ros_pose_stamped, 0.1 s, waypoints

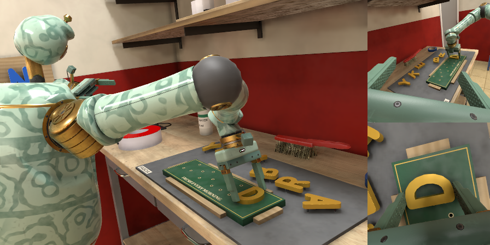R 409 -415 45, -7 -33 -94, -98 21 0, 81. L 359 187 309, 39 -92 -7, -86 -34 -37, 110. Base. Camera -178 -872 420, 64 74 -23, 73 -67 -12
right_pose: {position: {x: 0.4088, y: -0.4147, z: 0.0450}, orientation: {x: 0.619, y: -0.766, z: 0.109, w: 0.135}}
right_gripper: {position: 0.0812}
left_pose: {position: {x: 0.3585, y: 0.1870, z: 0.3087}, orientation: {x: 0.523, y: -0.511, z: 0.630, w: 0.262}}
left_gripper: {position: 0.1100}
base: {forward: 0.0000, left: 0.0000, turn_left: 0.000}

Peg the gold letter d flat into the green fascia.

right_pose: {position: {x: 0.4088, y: -0.4148, z: 0.0453}, orientation: {x: 0.618, y: -0.766, z: 0.109, w: 0.135}}
right_gripper: {position: 0.0912}
left_pose: {position: {x: 0.3586, y: 0.1869, z: 0.3084}, orientation: {x: 0.523, y: -0.511, z: 0.630, w: 0.262}}
base: {forward: -0.0001, left: 0.0001, turn_left: 0.000}
